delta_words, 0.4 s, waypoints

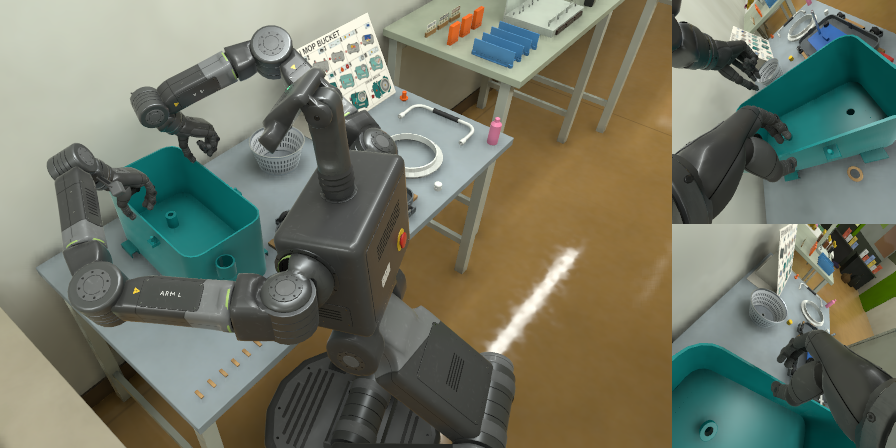R -350 905 1158, 0 100 -1, 72 0 69, 30, tips 15 24 124, 23 69 125, 6 69 125, -10 40 66, -21 39 60. L -459 914 960, -1 100 0, -56 -1 -83, 30, tips 15 -24 124, 24 -69 125, 6 -69 125, -10 -40 66, -21 -39 59. Base. Camera 1848, 0 71 71, 100 0 0

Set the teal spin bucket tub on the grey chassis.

R left 39 down 9 away 37 tipaway 0 close 1t500500500i500500500m500500500r500500500l500500499 L right 8 up 5 near 8 ccw 18 open 1t500500500i500500500m500500500r500500500l500500500 B500500500
